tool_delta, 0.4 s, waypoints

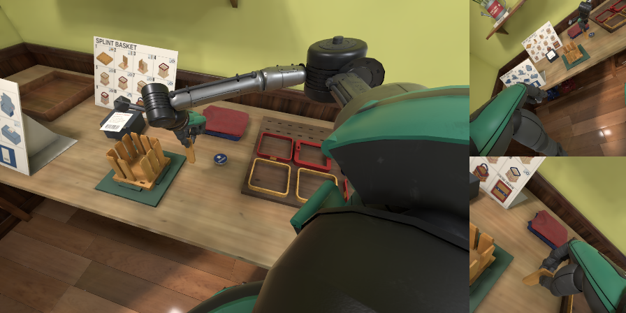R -120 401 425, 2 100 2, 23 -3 97, 3, tips 16 39 125, 24 56 126, 7 57 125, -10 43 56, -22 42 51. L -561 77 -156, -1 100 -1, -9 -1 -100, 96, tips 15 12 123, 21 -106 124, 4 -106 125, -13 -107 122, -28 -104 102. Base. Head -44 45. Camera 564, 3 73 68, 100 -4 0

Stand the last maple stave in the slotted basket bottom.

R599391501501500499497t503518493i498490496m499492496r500500500l500500500 L500500500 B500500500
